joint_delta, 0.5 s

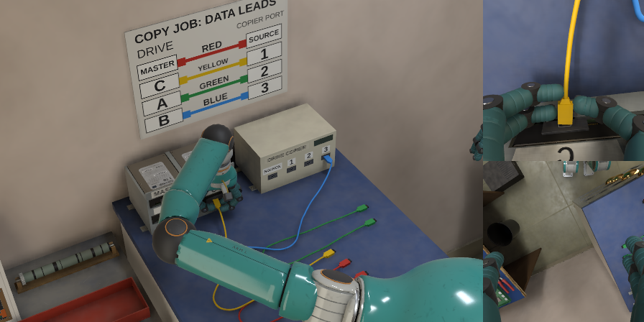R joints 162 73 -77 101 140 -115 -14, 334 -163 324, 0 0 -100, 0 100 0, 126, tips 0 -75 146, 12 74 147, -12 74 147. L joints 89 94 -54 93 95 -90 -53, 528 447 28, 11 4 -99, -25 97 1, 10, tips 0 17 130, 12 -7 131, -12 -13 131. Torso joints 380. Base. Camera -852 406 1290, 78 -1 -63, -4 -100 -4

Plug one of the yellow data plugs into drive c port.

R499500500500499500499500 L515476500469502467493490t500488493i500511493m500509495 B500500500
